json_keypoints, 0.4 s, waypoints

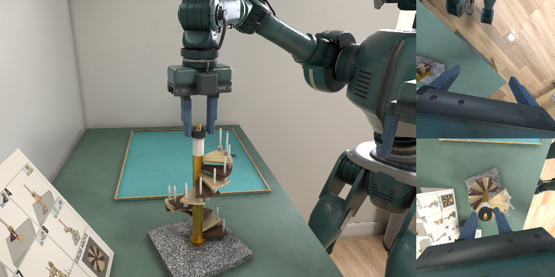R 586 -153 295, 0 0 -100, -96 27 0, 38. L 379 173 292, 0 0 -100, 0 100 0, 110. Base. Camera 936 307 504, -59 -72 -37, -78 62 2
{"right": {"points": [585.7, -152.8, 414.9, 613.8, -160.7, 295.0, 558.3, -145.1, 294.9]}, "left": {"points": [378.5, 173.4, 411.9, 378.6, 238.4, 291.9, 378.7, 108.4, 291.9]}, "base": [0.0, 0.0, 0.000]}

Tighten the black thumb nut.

{"right": {"points": [586.0, -153.3, 415.3, 610.4, -137.6, 295.4, 561.9, -168.6, 295.2]}, "left": {"points": [378.5, 173.6, 411.8, 378.6, 238.6, 291.8, 378.7, 108.6, 291.8]}, "base": [0.1, 0.0, 0.000]}
